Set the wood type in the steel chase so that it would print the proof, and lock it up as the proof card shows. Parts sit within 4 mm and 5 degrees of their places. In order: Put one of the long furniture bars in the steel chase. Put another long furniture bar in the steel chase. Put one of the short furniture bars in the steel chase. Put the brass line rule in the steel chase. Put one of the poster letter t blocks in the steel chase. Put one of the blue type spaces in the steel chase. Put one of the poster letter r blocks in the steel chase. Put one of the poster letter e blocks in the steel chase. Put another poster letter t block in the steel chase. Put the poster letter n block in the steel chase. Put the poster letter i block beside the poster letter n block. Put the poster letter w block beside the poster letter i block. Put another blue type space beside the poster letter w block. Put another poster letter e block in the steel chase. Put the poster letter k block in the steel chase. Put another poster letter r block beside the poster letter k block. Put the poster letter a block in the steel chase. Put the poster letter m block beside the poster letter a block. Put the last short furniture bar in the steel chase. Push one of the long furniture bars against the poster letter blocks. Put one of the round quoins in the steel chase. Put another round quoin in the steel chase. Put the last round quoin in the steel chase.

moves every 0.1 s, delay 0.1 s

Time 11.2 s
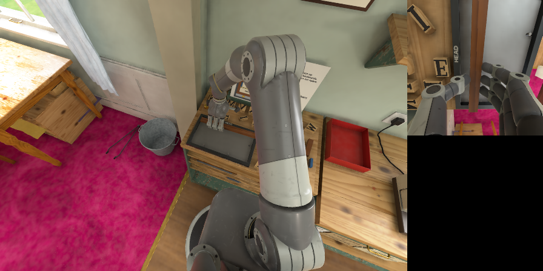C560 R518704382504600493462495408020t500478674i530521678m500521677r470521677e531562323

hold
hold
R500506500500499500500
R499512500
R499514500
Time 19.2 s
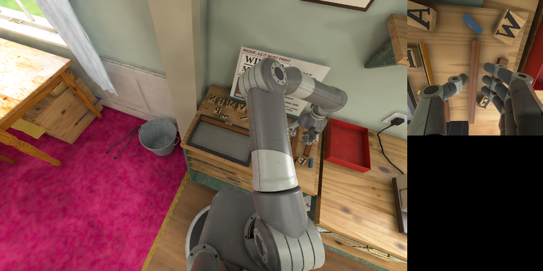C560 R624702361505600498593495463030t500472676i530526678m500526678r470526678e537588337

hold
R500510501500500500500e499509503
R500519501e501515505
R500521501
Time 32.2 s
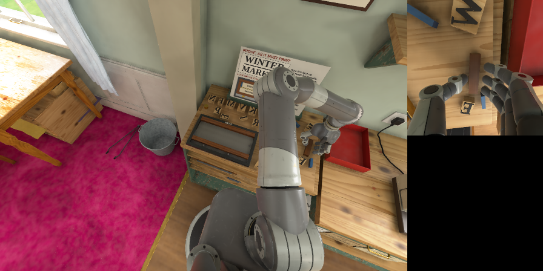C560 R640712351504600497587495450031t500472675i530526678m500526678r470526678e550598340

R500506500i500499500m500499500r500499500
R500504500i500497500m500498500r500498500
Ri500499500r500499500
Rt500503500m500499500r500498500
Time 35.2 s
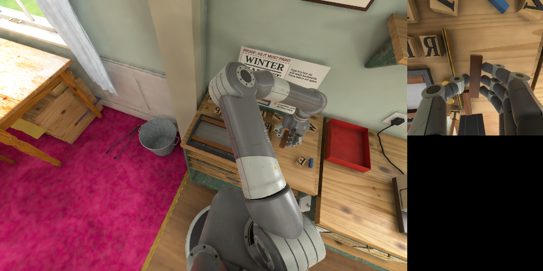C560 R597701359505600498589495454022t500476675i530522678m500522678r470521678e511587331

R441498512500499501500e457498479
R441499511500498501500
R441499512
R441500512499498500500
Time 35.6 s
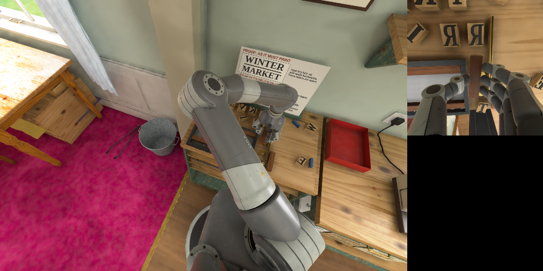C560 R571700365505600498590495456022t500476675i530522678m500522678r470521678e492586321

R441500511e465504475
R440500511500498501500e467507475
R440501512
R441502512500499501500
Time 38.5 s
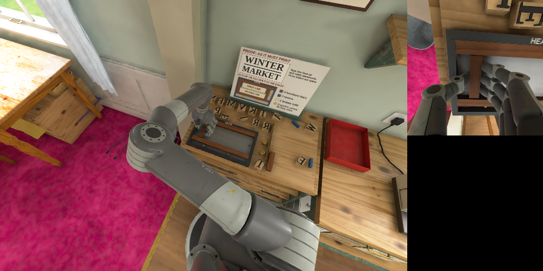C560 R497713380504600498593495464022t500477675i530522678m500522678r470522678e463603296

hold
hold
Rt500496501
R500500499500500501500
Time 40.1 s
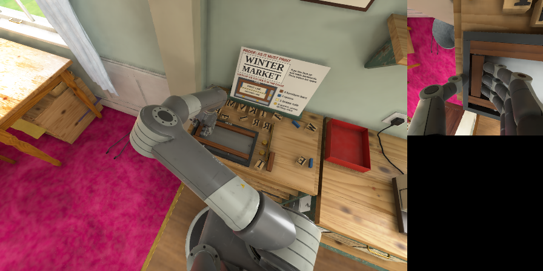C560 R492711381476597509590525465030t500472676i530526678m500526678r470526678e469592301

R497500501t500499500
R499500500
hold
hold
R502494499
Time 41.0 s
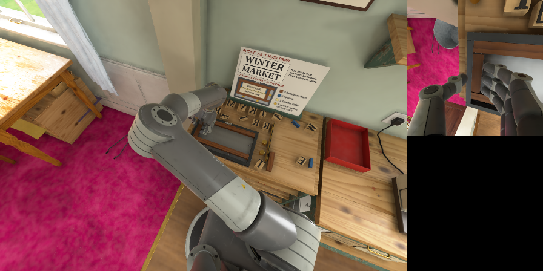C560 R492705381476597509590526465031t500471676i530526678m500526678r470526678e470587299

R523492496499500498500t500505500i500495500m500496500r500495500e505494503
R537495493498500497500t500505500i500495500m500496500r500495500e509493508
R548494491498500496500t500505500i500496500m500496500r500496500e512493511
R553495490498500495500t500502500i500499500m500499500r500499500
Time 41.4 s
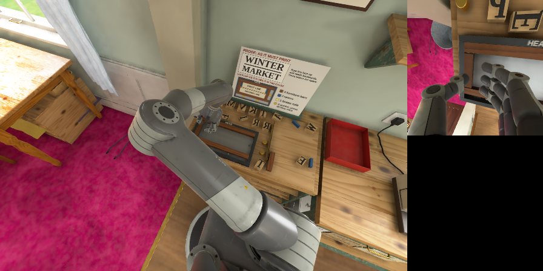C560 R507701378481598508591521465019t500477676i530519678m500520678r470520678e473584302

R555496489497500494500t500505498i500497499m500498499r500498499
R557496489497500494500t500501500i500499500m500500501r500499500
R557497489498500494500t500503499i500497500m500498500r500498500e515499516
R556498489498499494500t500503500i500498500r500498500e514503516
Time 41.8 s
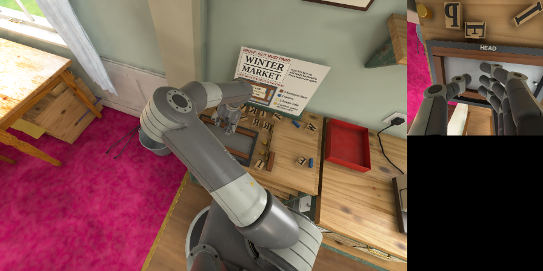C560 R529699374488599505592513464016t500480675i530518678m500520678r470518678e480582308

R556499489497499494500t500499501i500501500m500499500r500501500
R557499489497500493500t500499501i500501500m500499500r500500501
R557500489498500493500r500501500
R556501489498500494500e519507519
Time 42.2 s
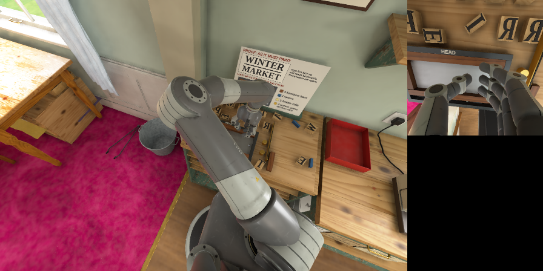C560 R555699369497600501594503465014t500480676i530518678m500518678r470518678e489583316

R555501489498500494500e520509519
R554502489498500494500e521509518
R550503490498500494500e521509517
R540503492498500495500e518509514
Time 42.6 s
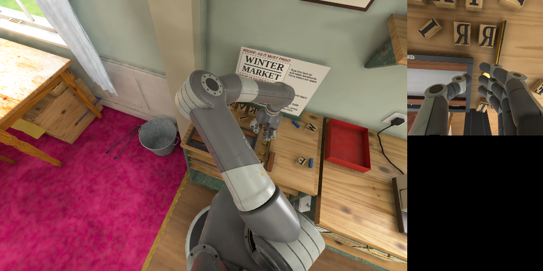C560 R582700363506600498593493465014t500480676i530517678m500518678r470518678e499586325

R528504495e512508510
R514502497500500498500
R504500499
hold
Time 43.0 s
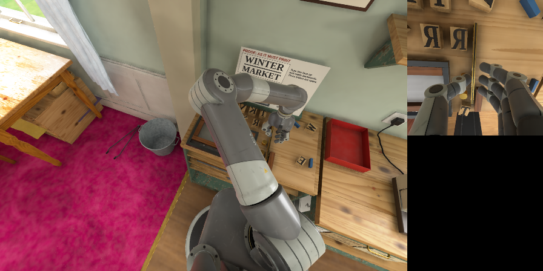C560 R590701362509600497593490465014t500480676i530517678m500518678r470518678e503589328

hold
hold
hold
hold
R499501500
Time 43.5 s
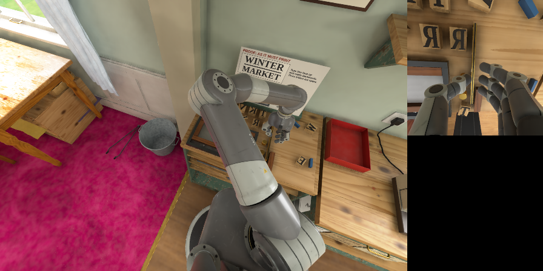C560 R590701362509600497593490465014t500480676i530517678m500518678r470518678e502589328

hold
hold
hold
R500509499
R500518499
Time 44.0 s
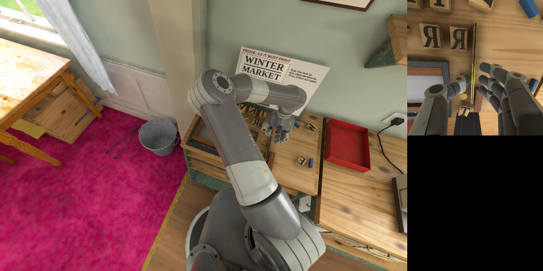C560 R589702362509600497593490465014t500480676i530518678m500518678r470518678e502590328

R500520500
R500517500
R500513500
R500509500t500503500i500498500m500497500r500497500
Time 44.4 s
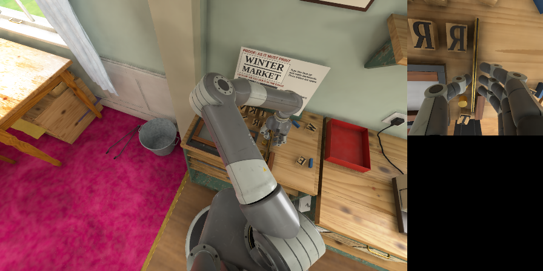C560 R589710362509600496593490465014t500480676i530517678m500518678r470518678e503594330

R500506500t500503499m500499500r500499500
R500503500t500502500i500498500m500498500r500497500
R500501500t500504499i500498500m500498500r500499500
Rt500507498i500496499m500496499r500497499
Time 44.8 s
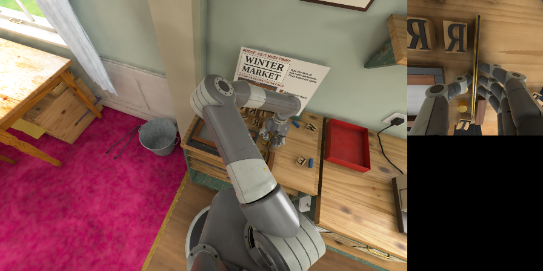C560 R589712362509600497593490465009t500483676i530516678m500516678r470516678e504595330

Rt500504500i500495500m500495500r500496500
Rt500499500r500496500
Ri500501500m500501500
Rt500498500r500499500
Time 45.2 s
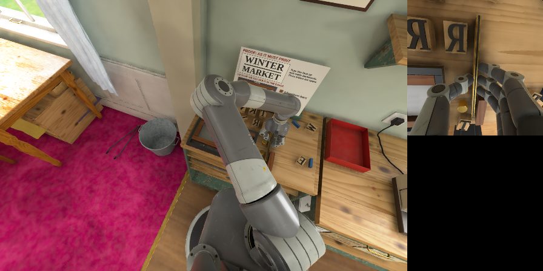C560 R589712362509600497593490465005t500484676i530513678m500513678r470513678e503595330

Rt500508497i500496498m500496498r500498499
Rt500516494i500491497m500491497r500493497
Rt500521491i500488496m500488496r500490496
R500500500i500489496r500490496
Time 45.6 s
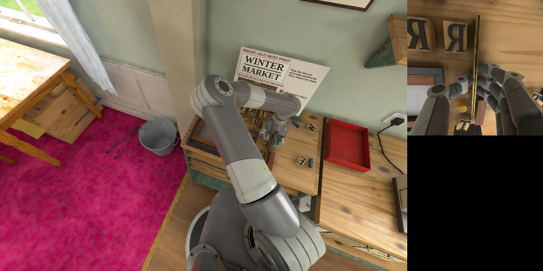C560 R589713362509600497593490465002t500486675i530512678m500512677r470512677e503595330

hold
R500498500
R500494500
R500488500
R500483500
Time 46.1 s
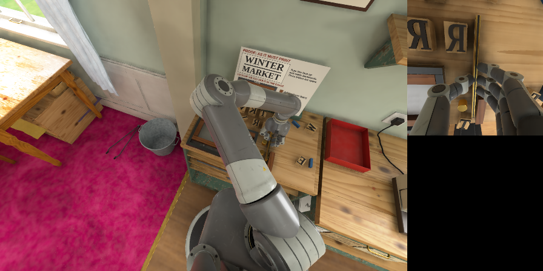C560 R589710362509600497593490465002t500486675i530512678m500512677r470512677e503594330

R500480500
R500479500e497490495
R495481500500497500500
R485487501500490500500
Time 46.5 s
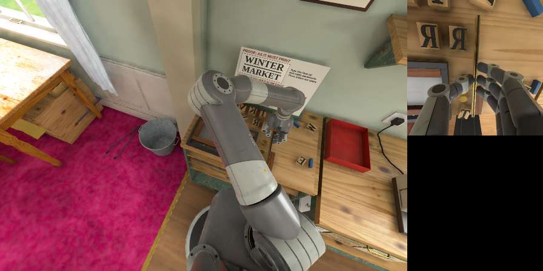C560 R587701362509600497595490469002t500486675i530512678m500512677r470512677e501589327

R473491502499482500500
R460493504499474500500
R452494504500469500500
R449495504500466500500e477480472
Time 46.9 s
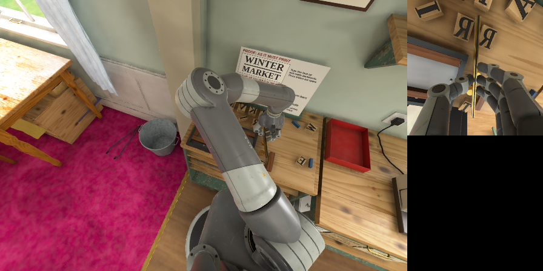C560 R572699364510600500599490504002t500486675i530512678m500512677r470512677e493580318

R449497504500466500500e480483473
R448499505499466501500e485482475
R448500505499466501500e488483477
R449502505500465500500
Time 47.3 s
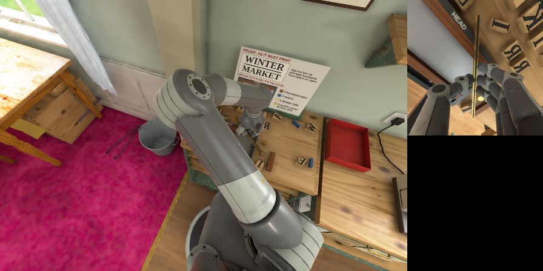C560 R546699366508600505580490560002t500486675i530512678m500512677r470512677e485572307

R450504505500466500500
R451505505500468501500
R459505504500472501500
R469506502500479500500e496498494
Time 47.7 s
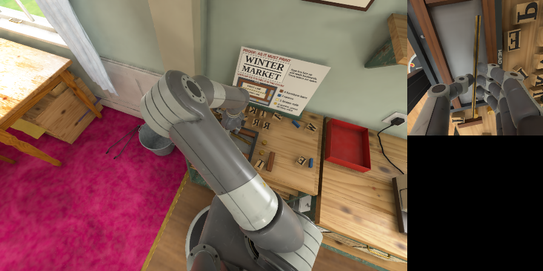C560 R528701368505600508548491587002t500486675i530512678m500512677r470512677e484567300

R480504501500487500500e496501497
R492502500
hold
hold
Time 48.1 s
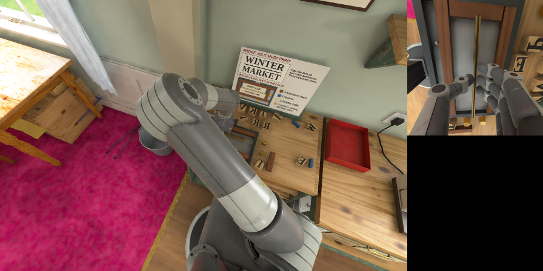C560 R523703368504600509537490592002t500486675i530512678m500512677r470512678e482568300

R500498500
R499500500
R500504500
R501507500
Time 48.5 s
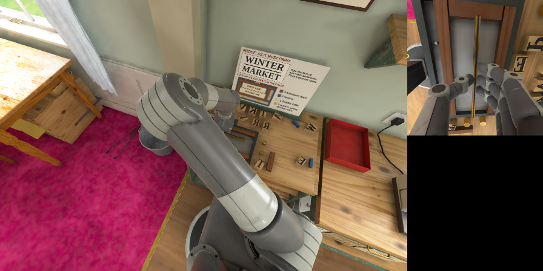C560 R523704368504600509538491592002t500486675i530512678m500512677r470512678e482568300

R501509500
R501510500
R500511500
R500509499
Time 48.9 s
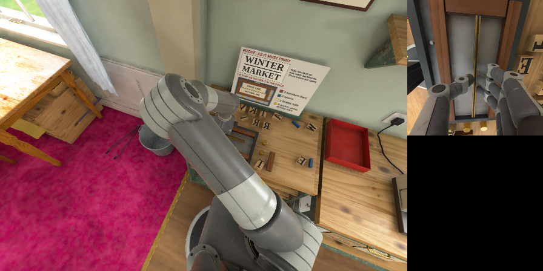C560 R523709369504600508538491592002t500486675i530512678m500512677r470512678e482571303

R500507499
R500505500t500509496i500494498m500494498r500495498
R500502500t500500501i500499500m500499500r500499500
Rt500498500i500502500m500502500r500502500
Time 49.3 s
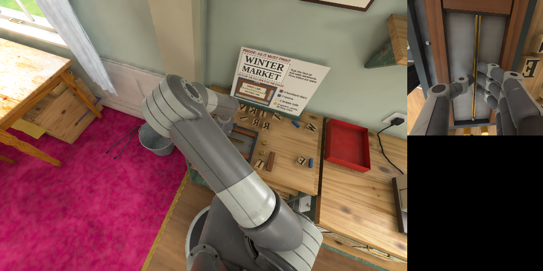C560 R523711369504600509538491592003t500485675i530512678m500512678r470512678e482573304

Rt500498500i500503500m500503500r500503500
Rt500497500i500504500m500503500r500503500
Rt500498500
Rm500502500
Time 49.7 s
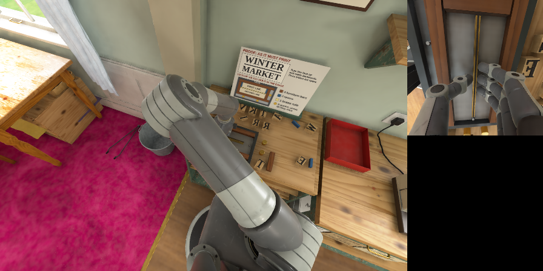C560 R523712369504600509538491592010t500482676i530516678m500516678r470516678e482572304

Rt500499500i500502500m500502500r500502500
Rt500499500
Rt500498500
Rm500501500
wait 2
R500495500
R500488500
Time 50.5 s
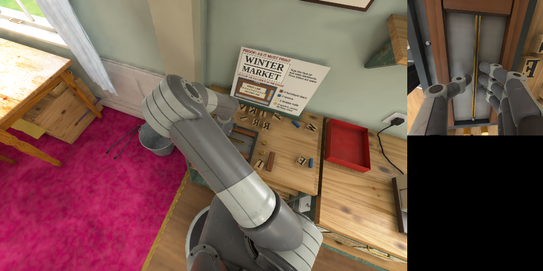C560 R523711368504600509538491592014t500480676i530517678m500517678r470517678e482572304

R501483500
R502482499e499491491
R507486494
R513490487
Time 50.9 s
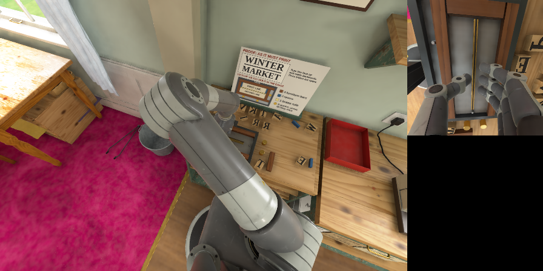C560 R523704368504600509538490592014t500480676i530517678m500518678r470517678e483567300

R522487481
R528485476
R525487478
R517491484e508488495
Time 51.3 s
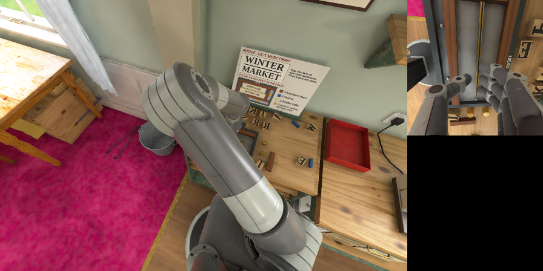C560 R533699359504600509538490592014t500480676i530517678m500518678r470517678e490558298

R509495492e502496497
Re499500499
hold
hold
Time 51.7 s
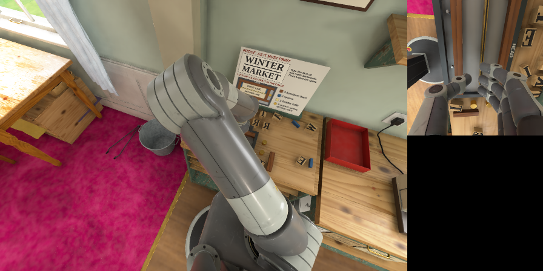C560 R536697356504600509538490592014t500480676i530517678m500518678r470517678e490557297

hold
Rt500499500i500501500m500501500r500501500
Rt500489504i500515504m500511503r500515504
Rt500467508i500548506m500534507r500548506
Rt500446505i500581495m500557504r500581495
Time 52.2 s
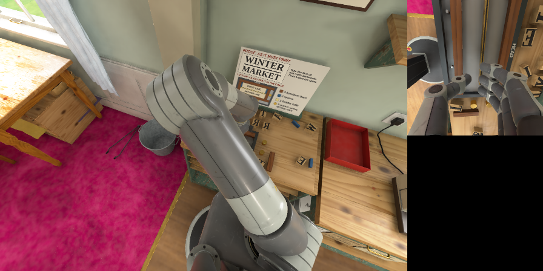C560 R536697356504600509538491592023t500476677i530524680m500523679r470524680e490557297

Rt500441498i500588478m500560497r500588478
Rt500453493i500562475m500544493r500562475
Rt500472493i500531481
Rt500486495i500514489r500514489
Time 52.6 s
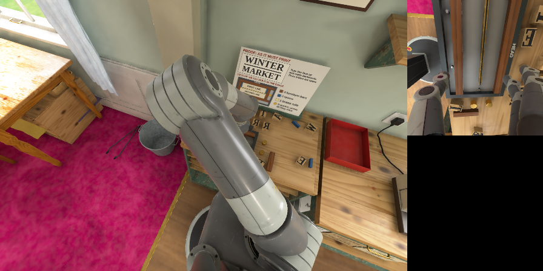C560 R536697356504600509538490592145t500417679i530616664m500586680r470616664e490557297

Rt500493497
Rt500500499m500496500
R502499499500498500500t500510500m500488500
R504498497500496500500t500511500
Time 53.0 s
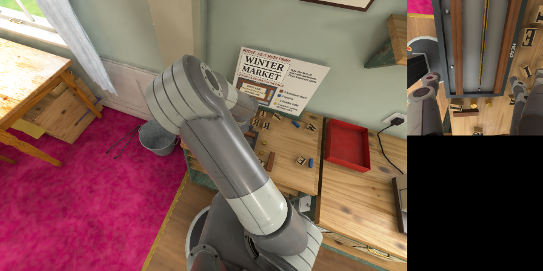C560 R537697356504600509537490593150t500412676i530625657m500585679r470624657e491557297

R506498495500494501500t500511499m500489499
R507498493500492501500t500508499m500489499
R508498493500491501500t500507500m500489500
R508498493500491501500t500506500m500488500
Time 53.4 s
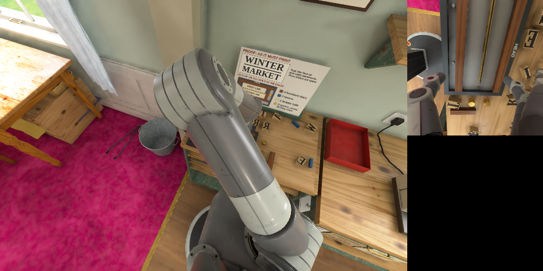C560 R539696354502600509527491596125t500423676i530625657m500572678r470625657e496553297

R508499493500491501500t500506500m500487500
R509499492500491501500t500507500m500488500
R509499493500491501500t500508499m500488500
R508500493499491500500t500508499m500488500
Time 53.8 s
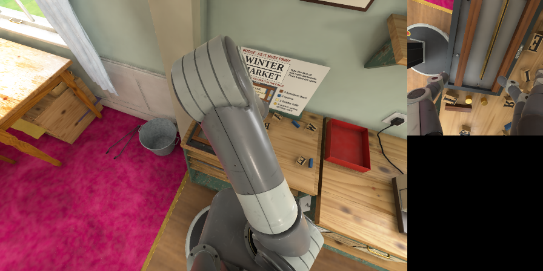C560 R543695350499600509512491599102t500431676i530625657m500556678r470625657e503549298

R508500493499491500500t500509500m500488500
R508500492499491501500t500509500m500488500e511496502
R509500492500491501500t500510500m500488500
R509499493500491501500t500510500m500488500
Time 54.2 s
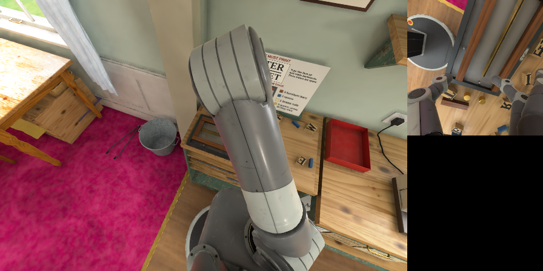C560 R547695347497600508497491600078t500441676i530625657m500542678r470625657e509546299

R508500493499491501500t500510500m500489500
R508501493499491500500t500511500m500495500
R508500493500490500500t500512500m500496500
R508500493500490501500t500512500
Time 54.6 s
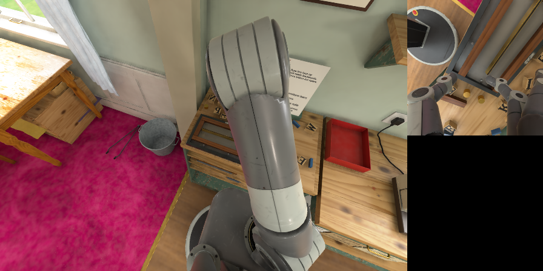C560 R550695344495600507484492598059t500451676i530625657m500533678r470625657e515544299

R509501493499491501500t500512500
R509501493499491500500t500501500m500498500
R508501493499491500500t500505499i500497502m500490498r500497502
R508501492499491501500t500504500i500500499m500499500r500501500
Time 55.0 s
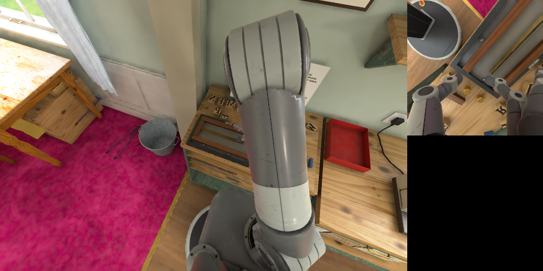C560 R554696341494600505468493595046t500460676i530624657m500530678r470624657e520543301

R509501492499491501500t500505500i500501499m500501500
R509501493500491500500t500505500m500505501e507500502
R508502493500491500500
R508502493499491500500
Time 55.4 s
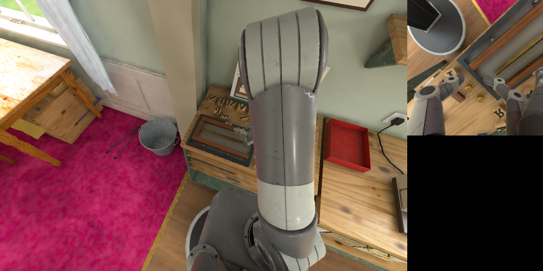C560 R558696337492600504455493589042t500465676i530625656m500531678r470625657e525543302

R509502493499490501500
R509502493499490501500
R508502493499491500500
R507502493499491500500
